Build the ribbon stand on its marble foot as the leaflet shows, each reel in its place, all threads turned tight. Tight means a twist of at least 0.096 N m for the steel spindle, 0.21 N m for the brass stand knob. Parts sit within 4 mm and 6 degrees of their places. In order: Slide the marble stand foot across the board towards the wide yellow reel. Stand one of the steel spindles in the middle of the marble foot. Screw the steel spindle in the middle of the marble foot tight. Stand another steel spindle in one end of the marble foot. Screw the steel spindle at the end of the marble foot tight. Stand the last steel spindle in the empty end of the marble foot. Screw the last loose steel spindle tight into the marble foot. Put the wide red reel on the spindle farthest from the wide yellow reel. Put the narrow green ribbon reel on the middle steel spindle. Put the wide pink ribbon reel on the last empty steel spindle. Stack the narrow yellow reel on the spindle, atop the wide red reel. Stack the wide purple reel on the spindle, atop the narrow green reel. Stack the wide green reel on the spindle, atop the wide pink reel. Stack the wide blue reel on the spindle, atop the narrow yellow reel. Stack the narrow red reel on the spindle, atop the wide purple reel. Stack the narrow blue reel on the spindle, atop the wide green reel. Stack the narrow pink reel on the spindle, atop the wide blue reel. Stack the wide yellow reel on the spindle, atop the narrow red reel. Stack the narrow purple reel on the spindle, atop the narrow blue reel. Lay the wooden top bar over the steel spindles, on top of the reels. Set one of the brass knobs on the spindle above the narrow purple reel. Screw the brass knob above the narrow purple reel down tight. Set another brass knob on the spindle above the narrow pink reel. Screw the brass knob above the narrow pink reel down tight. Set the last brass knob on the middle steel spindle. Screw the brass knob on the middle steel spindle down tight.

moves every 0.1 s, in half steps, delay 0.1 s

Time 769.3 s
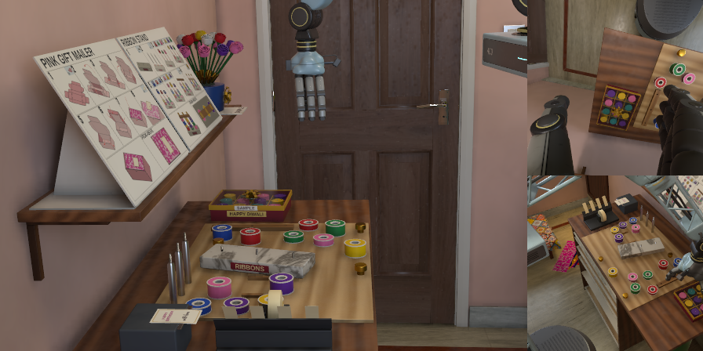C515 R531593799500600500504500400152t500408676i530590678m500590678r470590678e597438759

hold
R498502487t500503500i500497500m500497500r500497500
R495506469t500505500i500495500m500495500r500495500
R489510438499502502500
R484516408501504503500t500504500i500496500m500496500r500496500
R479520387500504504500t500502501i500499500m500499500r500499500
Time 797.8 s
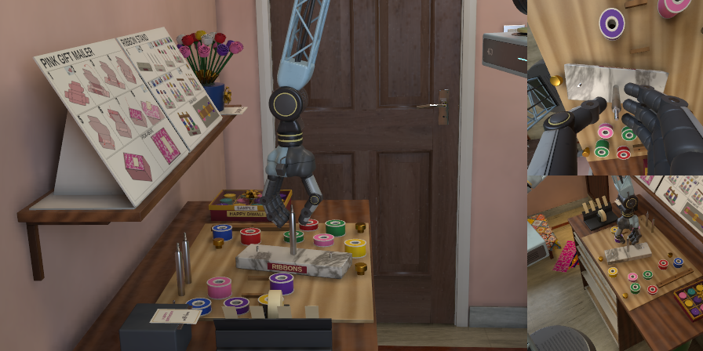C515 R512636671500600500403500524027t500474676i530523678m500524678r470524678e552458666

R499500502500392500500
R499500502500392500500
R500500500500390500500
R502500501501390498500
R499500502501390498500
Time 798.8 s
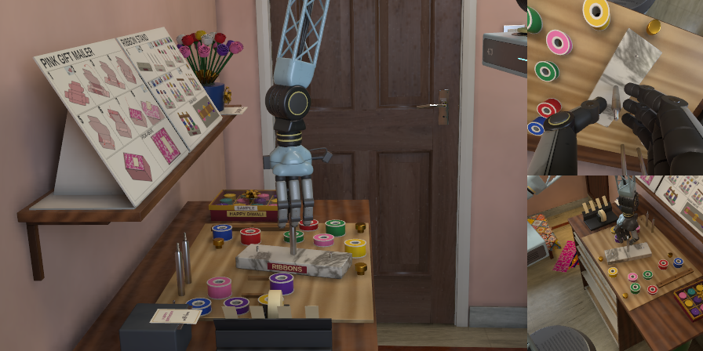C515 R512636671501600500522500402027t500474676i530523678m500524678r470524678e550460690

R499500497500390500500
R498500499500392500500
R498500499498396499500e502516552
R500500500498412499500
R501500498500432500500e501508522
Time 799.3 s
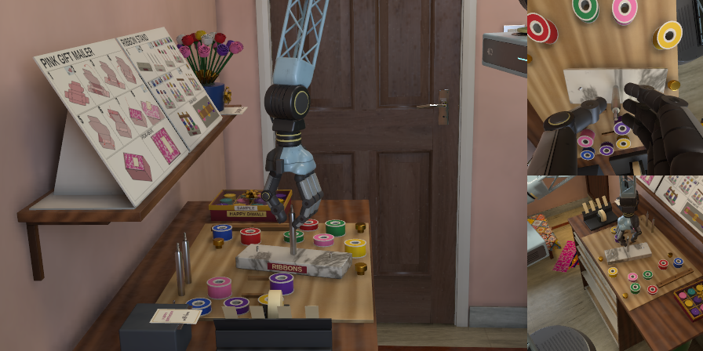C515 R512636671501600500594500466027t500474676i530523678m500524678r470524678e550463704

R501500498499458502500
hold
R500500500500498500500
hold
Rt500501500r500499500
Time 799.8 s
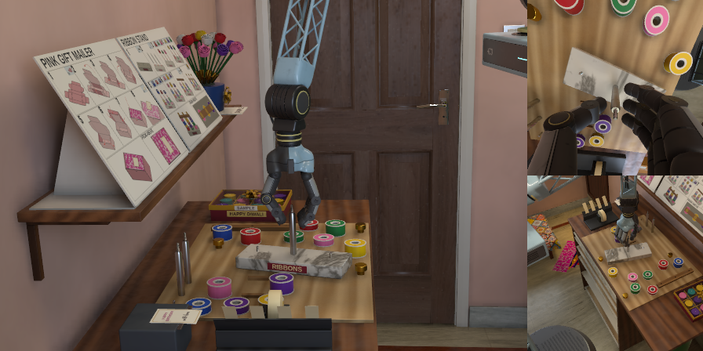C515 R512636670500600500600500500027t500474676i530523678m500524678r470524678e551465708

Rt500504500i500496500m500496500r500496500
Rt500508500i500493500m500493500r500493500
Rt500505500i500496500m500495500r500495500
Rt500505500i500495500m500495500r500495500
Rt500505500i500496500m500495500r500495500
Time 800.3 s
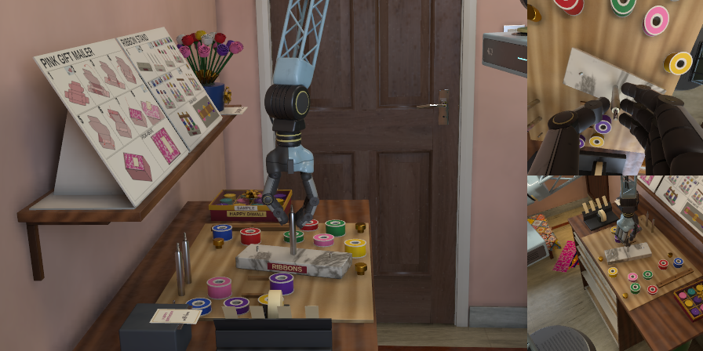C515 R512636670500600500600500499016t500479676i530518678m500519678r470518678e551465707

Rt500501500i500500499m500499500r500499500
Rt500506497i500499499m500497498r500498499
Rt500512495i500496498m500494497r500496498
R500500500500516500500t500513494i500495498m500492497r500495497
R502498501500538500500t500513494i500495498
R502498501500566500500t500511495m500491497
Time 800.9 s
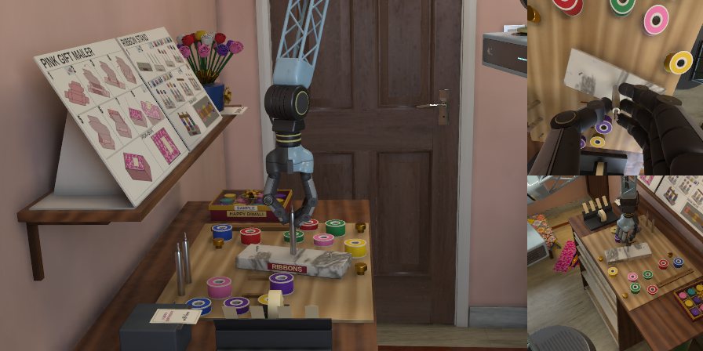C515 R511636670500600500600500495011t500484675i530513676m500518678r470512676e551465707

R502498501500590500500t500513495i500497500m500489497r500497500
R501498503500604500500
R502498501500608500500
R502498501500610500500i500499500m500488496
R502498501500612500500t500511496
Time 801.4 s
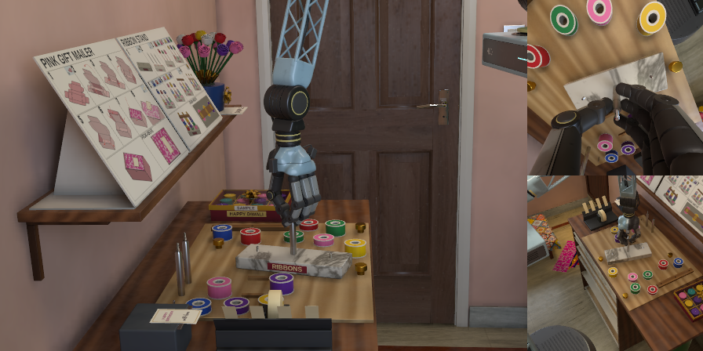C515 R511636671500600500566500425010t500485675i530509675m500518678r470509675e550461696

R502500501502612501500t500509496m500489496r500501500
R502500501502610501500t500508497i500501501m500490497r500501501
R503498499500610500500t500507498i500502501m500491498r500502501
R500500500500610500500t500506498
R500500500501610498500t500506498m500490497
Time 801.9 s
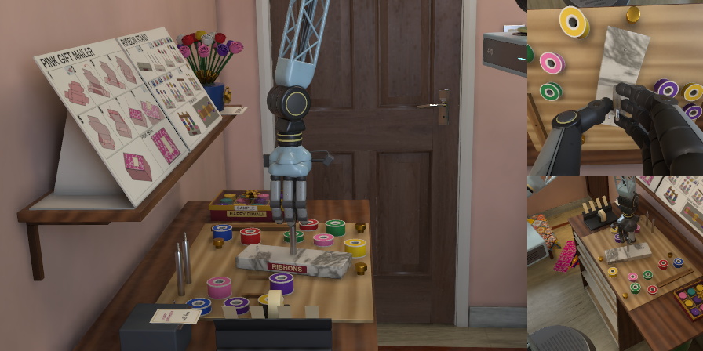C515 R512636671500600500469500405011t500484675i530510676m500519679r470509676e551458683

R500500500501610498500t500505498i500502501m500492498r500502501
R500500500500610500500t500504498m500493498
R500500500500610500500
R500500500500610500500t500504498i500501500r500501500
R500500500500610500500i500501500r500501500
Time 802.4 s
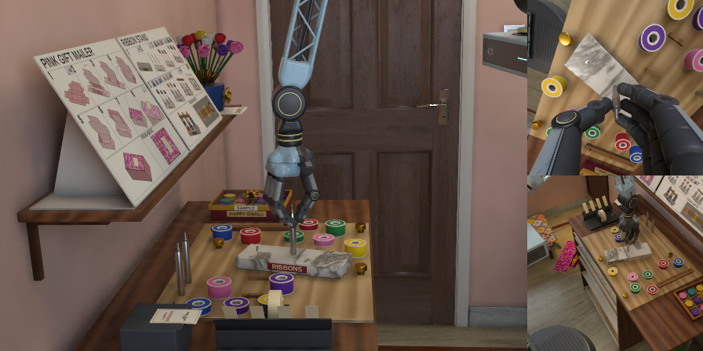C515 R512636671500600500403500476012t500483676i530512677m500518679r470511677e551458672

R502500501500610500500
R502500501501610498500m500493497e507504439
R500500500501610498500t500506498
R499500497500610500500i500499500r500499500
R499500497502610501500t500507498m500492498
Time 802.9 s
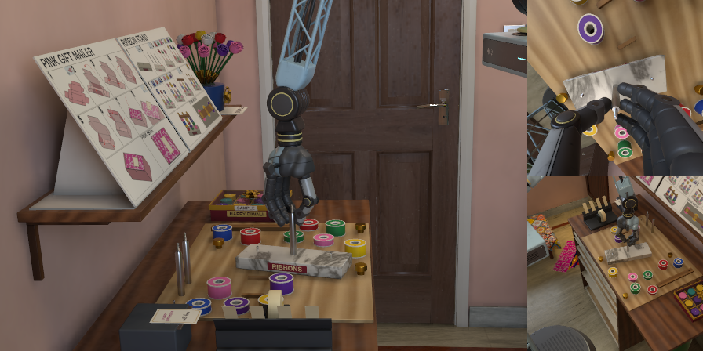C515 R512636671501600500429501571011t500483676i530513677m500518678r470512677e553459658

R500500500500610500500
R498502499500608500500
R497502501500606500500
R499500502500604500500t500505498i500501500m500494498
R499502502501600498500r500501500
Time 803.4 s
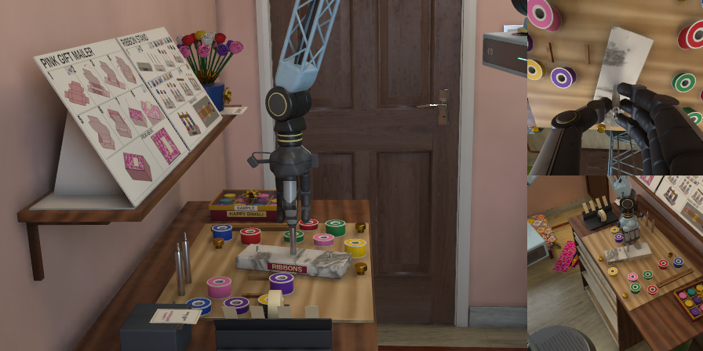C515 R512636670500600499522500597011t500483676i530512677m500518679r470511677e555463644

R499502502501596498500t500504498
R499500502500594500500
R499502502502592501500e512524451
R500502504500590500500t500505498m500493497
R499500502500588500500t500507498i500499500r500499500e511528456
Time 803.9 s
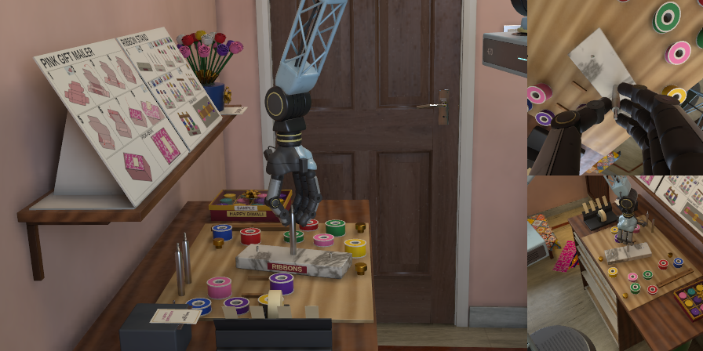C515 R512636670500600500590500544012t500483676i530513677m500518679r470512677e558469631

R501502503501588498500m500492497e519544435
R502502504501588498500e529570408
R502502504500588500500e535586403
R502500501500576500500t500506498e529566429
R502500501500562500500t500505498
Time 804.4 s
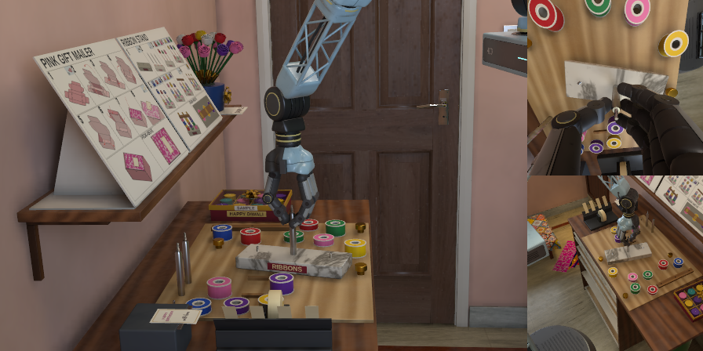C515 R511636671500600500593500464011t500483676i530512677m500518678r470511677e564482612

R501502503500538500500
Ri500501500m500493498r500501500
R502500501t500504499
Rm500492498
Rm500493498
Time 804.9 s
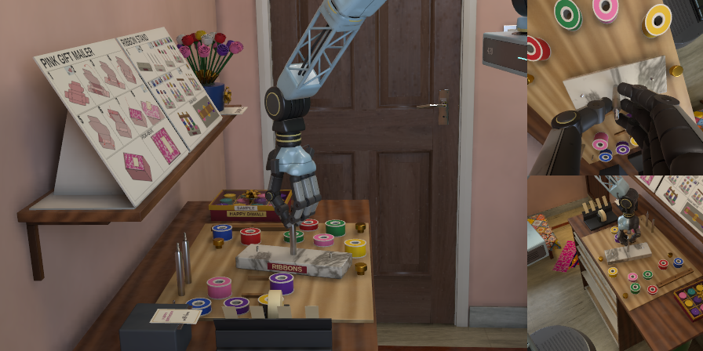C515 R511636671500600500578500438011t500483676i530512677m500518679r470512677e566486609

Rt500502499m500497499
R502498501t500500499m500501500
R502498501500498500500
R502500501500496500500t500499500i500501500m500501500r500501500
R500500500500484500500t500499500i500502500m500501500r500502500e502504497
R500500500500468500500t500498500i500503500m500502500r500503500
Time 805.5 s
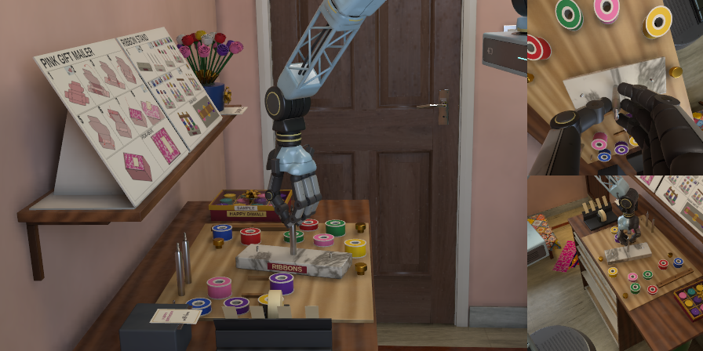C515 R512636671500600500579500439014t500482676i530513677m500520679r470512677e566486609

R501500498500444500500t500493500i500507500m500505499r500507500e485466535
R500500500500422500500t500491500i500509501m500505499r500509501e467424582
R498498503500412500500t500493500m500503499r500508501e465424593
R499498502500412500500t500497500r500505501
R500498496500412500500i500502500
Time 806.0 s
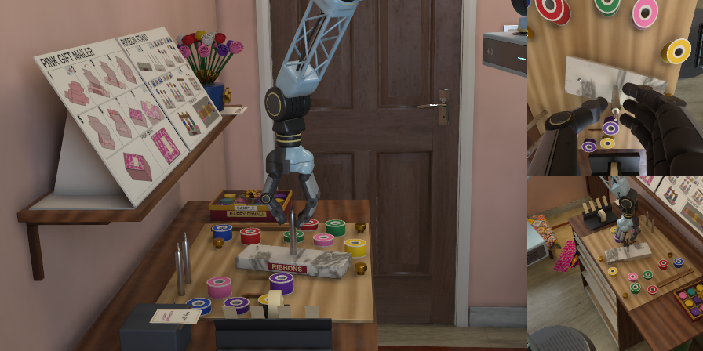C515 R511636671500600500599500490027t500474676i530522678m500524678r470521678e561475621

R501500494500410500500
R499500502500408500500i500501500r500501500
R500500504500408500500
R502500501500410500500
R502500497500408500500
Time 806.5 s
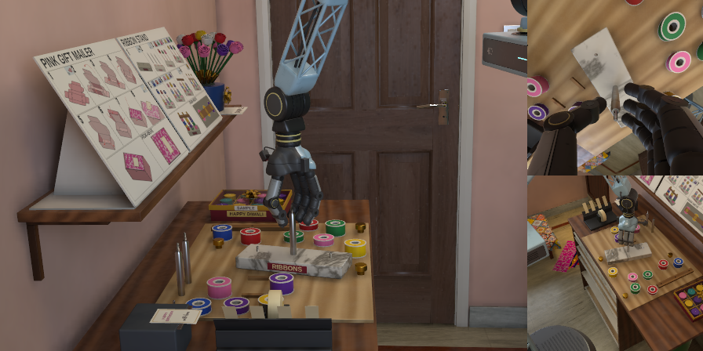C515 R511636671500600500574500567028t500473676i530524678m500524678r470524678e558468632

R501498498500406500500
R502500501500404500500
R502500501500400500500
R502500501498396499500
R502498501498396499500e492486551
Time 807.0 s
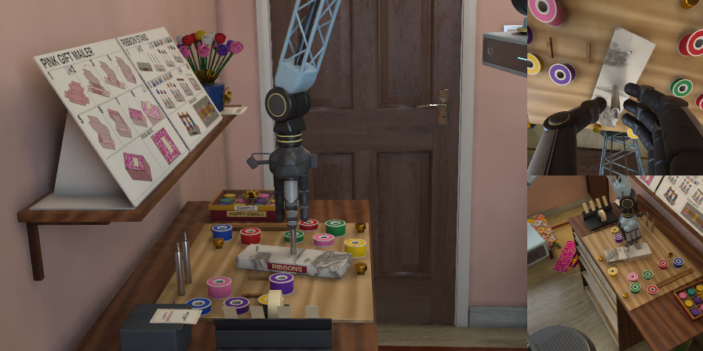C515 R512636670500600501495499600028t500473676i530524678m500524678r470524678e555463645

R501498503500396500500
R502500501500396500500
R502500501500394500500
R502500504500394500500
R501500503500396500500
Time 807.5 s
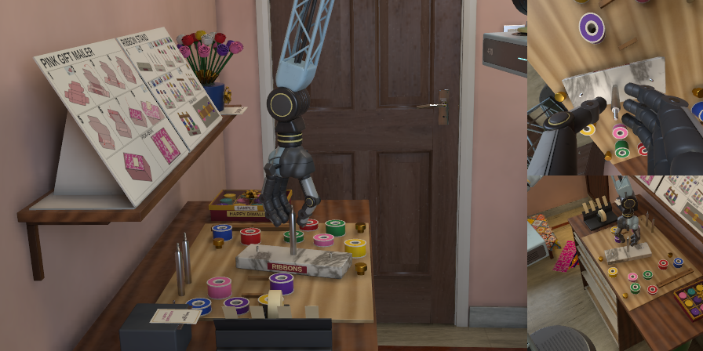C515 R512636671500600501415500552028t500473676i530524678m500524678r470524678e553459658

R502500501498396499500
R500500500498396499500
R499498502500396500500
R499498502500396500500
R501500503500396500500
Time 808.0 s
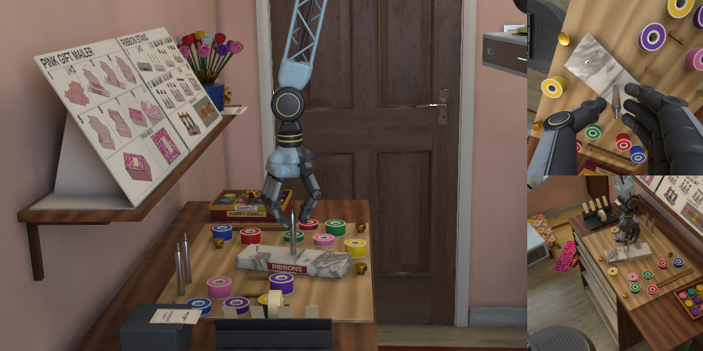C515 R512636671500600500409500459028t500473676i530524678m500524678r470524678e551458670

R501500503500396500500
R499500502500396500500
R499500502500396500500
R500500500500396500500
R498500499500396500500
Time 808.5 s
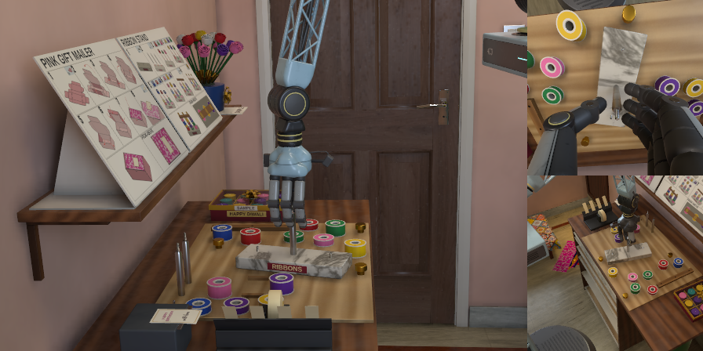C515 R512636671500600500483500401028t500473676i530524678m500524678r470524678e550459681

R497500501500396500500
R499500502500396500500e500508544
R500500500500396500500
R501500498500402500500
R498500499500422500500
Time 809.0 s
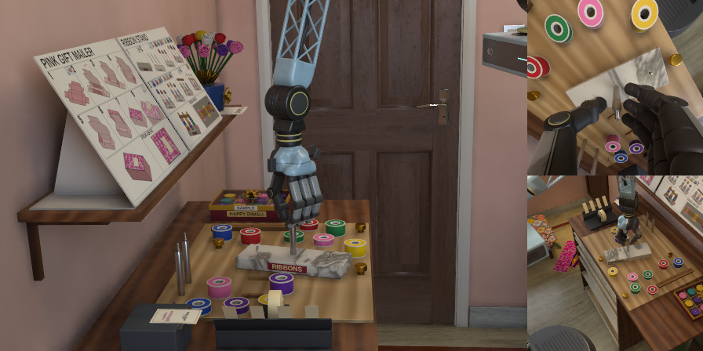C515 R512636671500600500572500430028t500473676i530524678m500525678r470524678e550460693

R500500500500448500500
R498500499500476500500
R500500500500494500500
hold
hold
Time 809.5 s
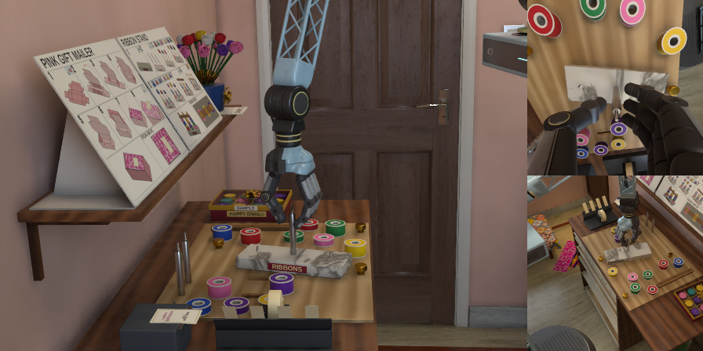C515 R511636671500600500594500466028t500473676i530524678m500525678r470524678e550462700

Rt500503500i500498500m500498500r500497500
Rt500507500i500494500m500494500r500494500
Rt500510500i500491500m500491500r500495500
Rt500505500i500496500m500495500r500495500
Rt500505500i500495500m500499500r500495500
Rt500501500i500500501m500499500r500499500
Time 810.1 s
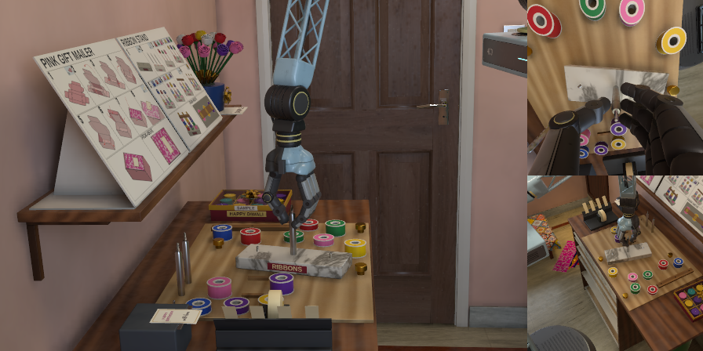C515 R512636671500600500594500465014t500481676i530517678m500519678r470518678e550462699

Rt500506498i500497499m500496499r500498499
Rt500511495i500495498m500492498r500496498
R500500500500508500500t500513494i500494497m500491497r500495498
R500500500500528500500t500511495
R503498499500554500500i500497499m500490497r500497499
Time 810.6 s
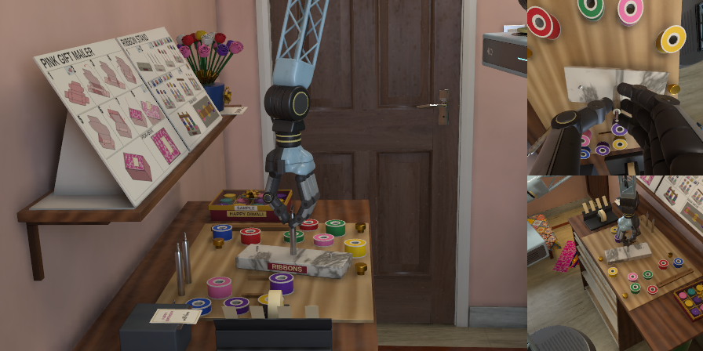C515 R511637671500600500592500461011t500485675i530511676m500519678r470513676e550462699

R503498499500580500500t500510496
R503498499500598500500i500499500r500499500
R503498499500606500500
R504498498500606500500
R502498497500606500500t500509497
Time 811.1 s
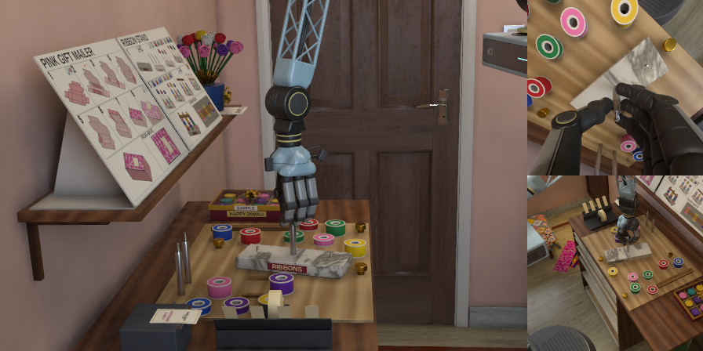C515 R512637671500600500535500406011t500485675i530509675m500519678r470511676e550460690

R501498498500604500500i500501501m500491497r500501500
R501498498500604500500t500508497
R501500498502606501500
R501500498502606501500t500507497i500501500
R499500497500604500500m500492497
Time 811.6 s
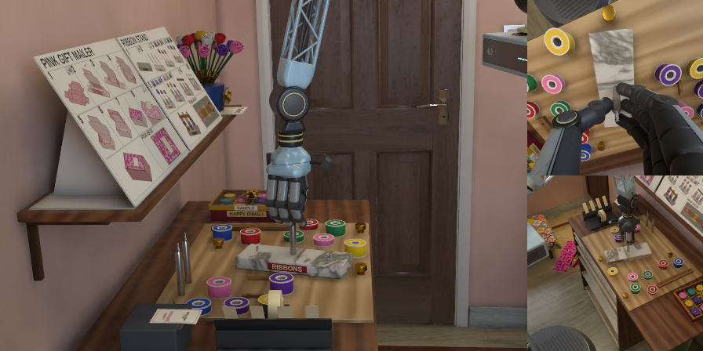C515 R512637671500600500442500419011t500485675i530510676m500519678r470511676e551458678

R498500499500604500500t500506498r500501501
R498500499500606500500
R498500499500606500500
R499500502500604500500e504504452
R499500502500604500500
